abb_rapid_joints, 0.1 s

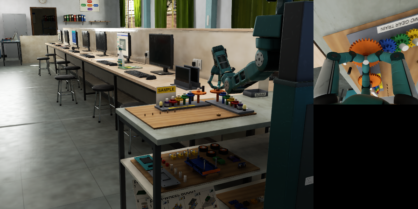R joints 9 56 78 -20 -99 -155, 639 -124 870, 0 3 -100, -73 69 2, 10, tips 0 -13 135, 12 7 135, -11 7 135. Torso joints 474. Base. Camera -960 968 1241, 89 -38 -24, -40 -92 0
MoveAbsJ [9.1,55.7,78.3,-20.3,-99.4,-154.9], vmax, fine, tool0;
g_MoveTo 9.7;
Set_thumb [0.0,-12.8,134.7];
Set_index [11.7,6.7,135.2];
Set_middle [-11.4,6.6,135.3];
Set_torso [474.0];
Set_base [0.0,0.0,0.0];

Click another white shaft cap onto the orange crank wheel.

MoveAbsJ [9.1,54.9,77.6,-20.2,-98.0,-154.4], vmax, fine, tool0;
g_MoveTo 0.0;
Set_thumb [0.0,-4.1,129.1];
Set_index [-1.6,-1.2,124.7];
Set_middle [1.6,-1.4,124.4];
